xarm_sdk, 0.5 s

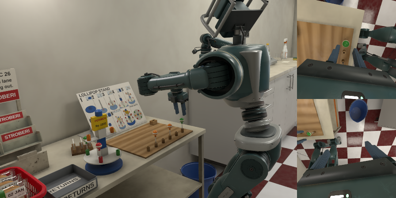R 307 -383 318, 0 0 -100, 0 -100 0, 110. L 361 -114 133, -6 -16 -98, -97 26 2, 40. Base. Camera -250 1166 565, 52 -82 -24, -85 -53 -6
right.set_servo_cartesian([307.0, -383.1, 317.8, 180.0, 0.0, 0.0])
right.set_gripper_position(850)
left.set_servo_cartesian([360.7, -113.8, 133.0, 179.0, -10.1, -105.0])
left.set_gripper_position(312)
base.move(0.0, 0.0, 0.0)

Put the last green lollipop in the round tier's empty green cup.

right.set_servo_cartesian([307.2, -383.2, 317.7, 180.0, 0.0, 0.0])
left.set_servo_cartesian([361.4, -123.2, 85.9, 179.4, -10.3, -105.0])
base.move(0.0, 0.1, 0.0)
